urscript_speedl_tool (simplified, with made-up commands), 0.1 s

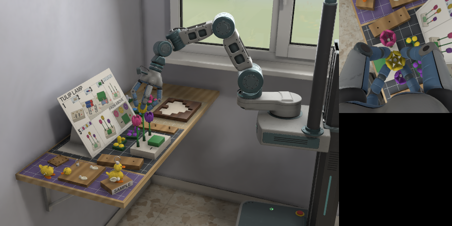R -132 759 1701, -35 86 -37, -11 36 93, 35, tips 0 -27 157, 27 0 157, 0 27 158, -28 0 157. Base. Camera 967, -1 42 91, 100 2 0

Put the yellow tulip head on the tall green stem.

speedl(in_tool([-0.003, 0.002, 0.009, 0.00, 0.00, 0.00]), a=5)
rq_move(222)
set_thumb([0.000, -0.038, 0.015])
set_index([0.040, 0.000, 0.015])
set_middle([0.000, 0.050, 0.025])
set_ring([-0.043, 0.000, 0.018])
set_base([0.000, 0.000, 0.00])
